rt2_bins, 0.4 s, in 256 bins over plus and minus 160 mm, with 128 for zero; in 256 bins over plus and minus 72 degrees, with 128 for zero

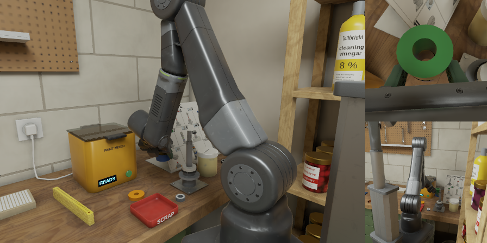R 528 41 101, 54 -47 -70, -65 -76 1, 54. Base. Camera -262 316 417, 89 -40 -21, -41 -91 0

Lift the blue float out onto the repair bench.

0 131 129 77 129 128 130 147 128 128 128
